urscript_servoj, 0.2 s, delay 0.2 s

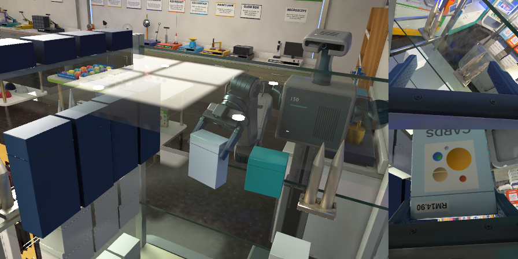R joints 72 -8 77 -19 -102 10, 819 -209 115, 72 -20 -67, 27 96 0, 97. L joints 35 103 101 -113 67 65, 504 695 274, 81 47 -36, 59 -69 42, 110. Torso joints 937. Camera 1505 61 486, -84 -38 -40, -43 90 5
servoj([1.2526, -0.1367, 1.3446, -0.3280, -1.7790, 0.1780]) # right
rq_move(31) # right
servoj([0.6173, 1.7967, 1.7542, -1.9761, 1.1688, 1.1376]) # left
rq_move(0) # left
set_torso([0.937])

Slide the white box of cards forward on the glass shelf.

servoj([1.1596, -0.0783, 1.6178, -0.1055, -1.9431, 0.0079]) # right
rq_move(61) # right
servoj([0.6168, 1.7952, 1.7533, -1.9777, 1.1684, 1.1371]) # left
